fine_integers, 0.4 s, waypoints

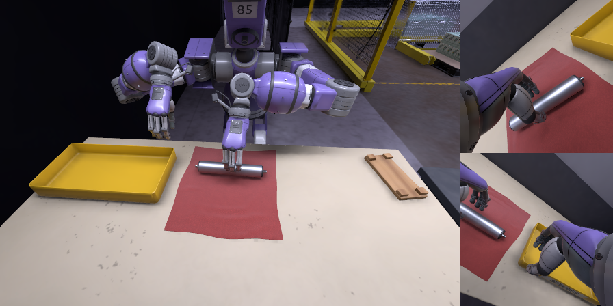R 465 -220 118, 0 0 -100, 100 -1 0, 42, tips 15 18 125, 21 75 125, 4 76 125, -12 76 122. L 520 -13 54, 0 0 -100, -100 7 0, 45, tips 15 -17 124, 21 -77 126, 4 -77 126, -13 -77 122. Base. Camera 997 48 507, -75 -10 -66, -12 99 -2
46451,-22023,11836,-22280,-22133,-2,4199,1503,1847,12450,2098,7530,12531,398,7562,12518,-1247,7605,12178,52009,-1269,5362,21471,-22918,-16,4536,1489,-1663,12421,2125,-7670,12562,423,-7729,12556,-1295,-7699,12177,0,0,0

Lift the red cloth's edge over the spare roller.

44042,-14515,5136,-22316,-21966,212,4179,1513,1821,12452,2095,7498,12571,400,7582,12514,-1248,7587,12175,45622,8707,5369,21958,-22305,-158,4186,1534,-1862,12486,2125,-7470,12562,418,-7531,12531,-1298,-7618,12174,10,0,1
